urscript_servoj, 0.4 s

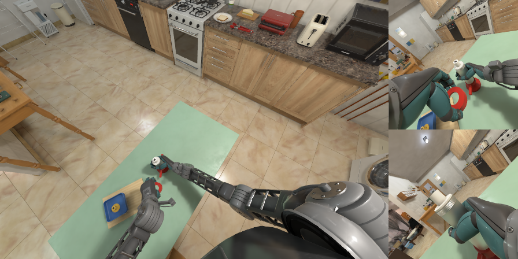R joints 4 -8 -23 52 140 -26 -68, 478 112 920, 19 96 -19, 98 -19 0, 0, tips 16 41 121, 21 59 121, 4 49 123, -12 56 118. L joints 4 44 -58 131 -9 -80 70, 333 125 1017, 0 1 -100, -100 -3 0, 51, tips 15 -14 124, 25 -80 125, 6 -80 125, -10 -43 56. Torso joints 596. Base. Camera 214 -32 1739, 38 -23 -90, -51 -86 0
servoj([0.0620, -0.1353, -0.4086, 0.9107, 2.4417, -0.4519, -1.1920]) # right
rq_move(255) # right
set_thumb([0.016, 0.041, 0.121]) # right
set_index([0.021, 0.059, 0.121]) # right
set_middle([0.004, 0.049, 0.123]) # right
set_ring([-0.012, 0.056, 0.118]) # right
servoj([0.0737, 0.7609, -1.0107, 2.2831, -0.1642, -1.4001, 1.2186]) # left
rq_move(119) # left
set_thumb([0.015, -0.014, 0.124]) # left
set_index([0.025, -0.080, 0.125]) # left
set_middle([0.006, -0.080, 0.125]) # left
set_ring([-0.010, -0.043, 0.056]) # left
set_torso([0.596])
set_base([0.000, 0.000, 0.0000])

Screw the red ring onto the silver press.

servoj([0.0616, -0.1359, -0.4093, 0.9116, 2.4402, -0.4475, -1.1932]) # right
set_thumb([0.017, 0.063, 0.112]) # right
set_index([0.021, 0.051, 0.120]) # right
set_middle([0.005, 0.043, 0.120]) # right
set_ring([-0.011, 0.053, 0.118]) # right
servoj([0.1271, 0.5453, -0.9526, 2.2161, -0.2206, -1.6910, 1.3112]) # left
rq_move(159) # left
set_thumb([0.019, -0.053, 0.113]) # left
set_index([0.022, -0.058, 0.121]) # left
set_middle([0.006, -0.060, 0.119]) # left
